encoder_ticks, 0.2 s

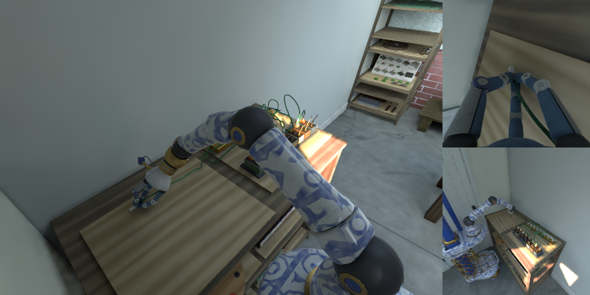R joints 5 55 5 77 59 51 59, 675 162 885, 21 71 -67, -11 -67 -74, 1, tips 0 -13 147, 6 2 148, -6 2 148. Torso joints 520. Base. Camera 100 327 1537, 55 -55 -63, -72 -69 -3
2101,2676,2104,2925,2716,2632,2724,1,0,-13,147,6,2,148,-6,2,148,520,0,0,2048

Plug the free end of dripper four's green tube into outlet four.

2097,2635,2098,2943,2699,2636,2722,4,0,-2,141,-12,-7,136,12,-7,136,521,0,0,2048
